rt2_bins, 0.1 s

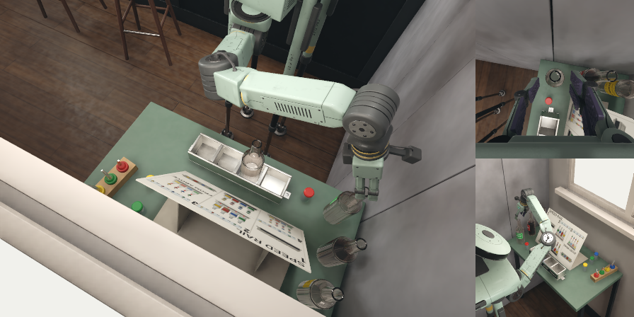R 560 518 273, -12 40 -91, 96 27 0, 55. Base. Camera 932 362 847, -40 -20 -90, -54 84 5

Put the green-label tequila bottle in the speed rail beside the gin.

0 128 129 123 128 128 128 137 128 128 128
